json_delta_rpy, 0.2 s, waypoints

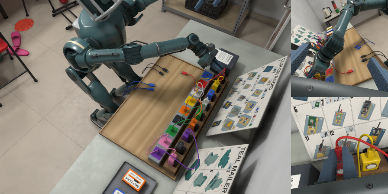R 686 96 136, 88 -1 -47, -1 -100 1, 12. L 477 287 305, -7 -98 -19, -77 18 -61, 110. Base. Camera 774 -768 1081, -29 47 -84, 85 53 0

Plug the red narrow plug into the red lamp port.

{"right": {"position": {"x": -2.1, "y": 6.5, "z": -6.1}, "rotation": {"roll": 0.4, "pitch": 0.3, "yaw": 0.0}, "grip": 0.00}, "left": {"position": {"x": 0.1, "y": -0.1, "z": 0.1}, "rotation": {"roll": -0.1, "pitch": 0.1, "yaw": 0.0}}, "base": {"forward": 0.0, "left": -0.1, "turn_left": 0.0}}
